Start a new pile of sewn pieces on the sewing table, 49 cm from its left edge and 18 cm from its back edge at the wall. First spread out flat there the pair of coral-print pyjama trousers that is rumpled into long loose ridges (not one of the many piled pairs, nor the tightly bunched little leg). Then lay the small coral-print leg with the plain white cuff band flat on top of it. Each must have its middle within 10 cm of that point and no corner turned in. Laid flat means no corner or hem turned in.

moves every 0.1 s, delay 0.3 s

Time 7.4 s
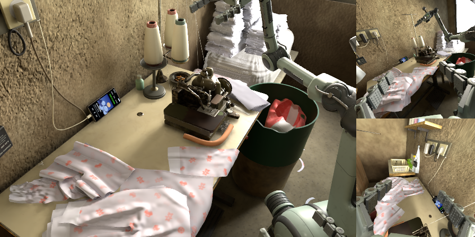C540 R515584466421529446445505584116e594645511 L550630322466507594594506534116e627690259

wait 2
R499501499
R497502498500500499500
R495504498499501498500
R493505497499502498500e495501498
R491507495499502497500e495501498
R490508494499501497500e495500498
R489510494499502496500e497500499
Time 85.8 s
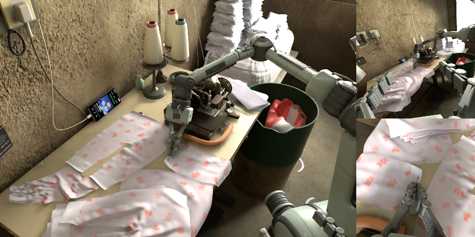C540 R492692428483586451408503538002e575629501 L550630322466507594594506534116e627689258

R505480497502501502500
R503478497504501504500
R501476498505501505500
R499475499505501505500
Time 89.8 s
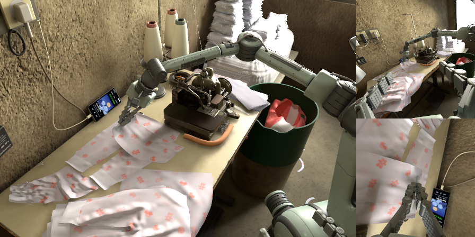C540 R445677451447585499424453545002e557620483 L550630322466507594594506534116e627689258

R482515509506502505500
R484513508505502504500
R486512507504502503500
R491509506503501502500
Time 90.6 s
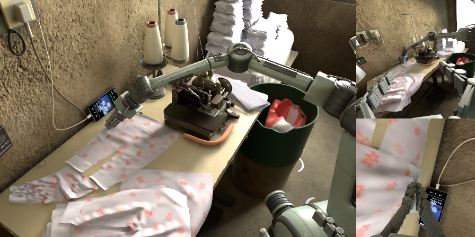C540 R432688459439578515432439542002e549625473 L550630322466507594594506534116e627689258

hold
hold
hold
R500500501500500500528
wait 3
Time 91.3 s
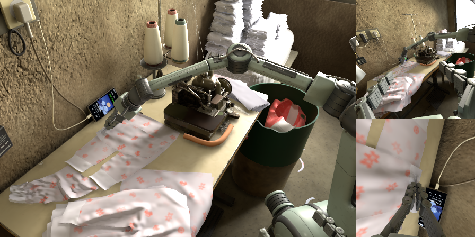C540 R431688459439578516433439542002e549625473 L550630322466507594594506534116e627689258

hold
hold
hold
hold
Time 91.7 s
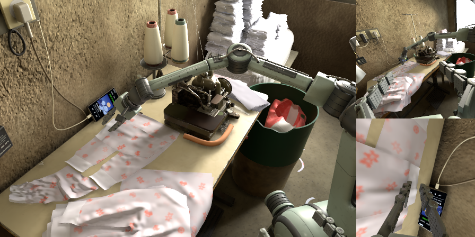C540 R431688459439578516433439542030e549625473 L550630322466507594594506534116e627689258

R500499500
R499497500
R498493500500499500500
R498487500
R500481499499500499500
R504474495497501497500
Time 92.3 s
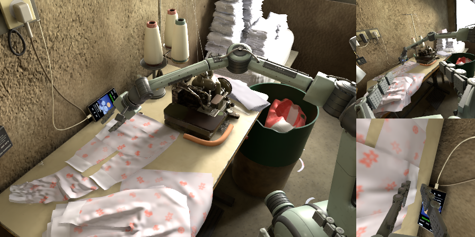C540 R431687459439578515433439541030e549624473 L550630322466507594594506534116e627689258

R509468491496502495540
R517465486493503493540e504481500
R523465481490504492540e507480503
R528466479489505492540
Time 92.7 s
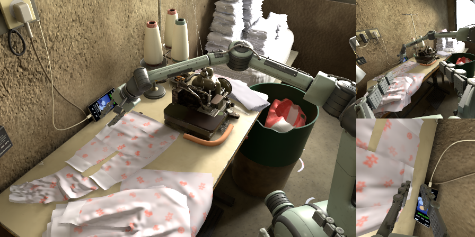C540 R432676457442580513431443544030e549620473 L550630322466507594594506534116e627689258

R531468477488506491540
R532469476487507491538
R531470476487507491500
R528474479488506492500
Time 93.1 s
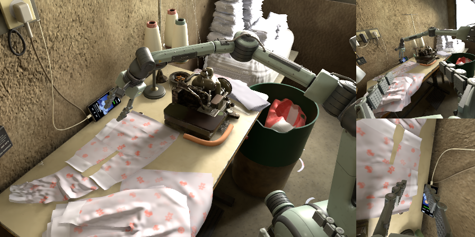C540 R444661448452588503429459557066e553612475 L550630322466507594594506534116e628689258

R523479483490504494500
R516486489493503495500
R509492493496502497500
R504498496
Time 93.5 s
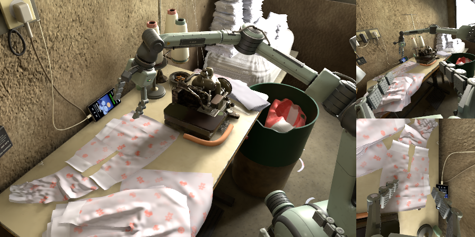C540 R456649439461592491431478569090e556608478 L550630322466507594594506534116e628689258

hold
R500500501
hold
hold
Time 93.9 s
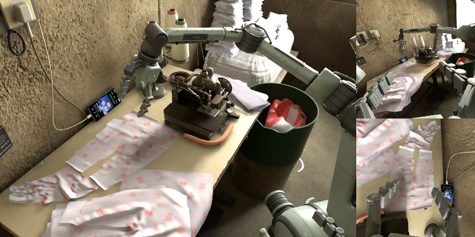C540 R459647437464592488432482571090e557608478 L550630322466507594594506534116e628689258

hold
hold
hold
hold
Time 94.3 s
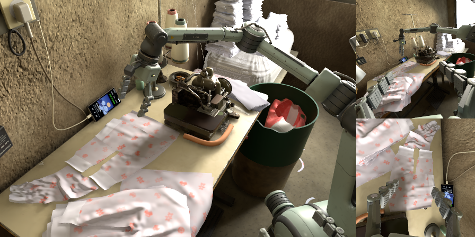C540 R459647437464592488432482571090e557608478 L550630322466507594594506534116e628689258

hold
hold
hold
hold
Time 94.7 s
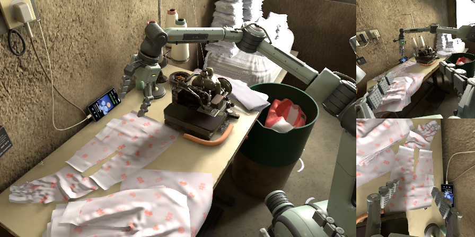C540 R459647437464592488432482571090e557608478 L550630322466507594594506534116e628689258

done
